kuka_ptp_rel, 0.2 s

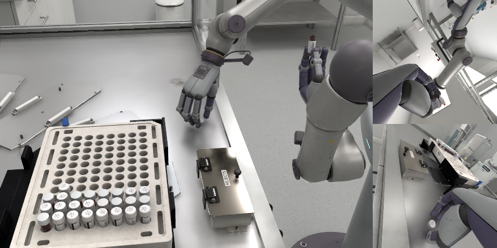R joints -30 64 65 10 31 -47, 587 141 21, 1 0 -100, 39 92 0, 32, tips 16 27 136, 25 76 138, 5 76 138, -14 77 134. L joints 29 47 135 80 104 -6, 332 162 251, 17 -29 94, -32 89 33, 0, tips 16 -43 135, 24 -65 139, 5 -53 136, -12 -55 134. Camera 402 1014 617, 21 -80 -57, -97 -25 0

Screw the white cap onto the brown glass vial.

R: PTP_REL {A1 0.16, A2 0.43, A3 -0.11, A4 0.19, A5 -0.29, A6 -0.34}
R: GRIP(32.0)
L: GRIP(0.5)
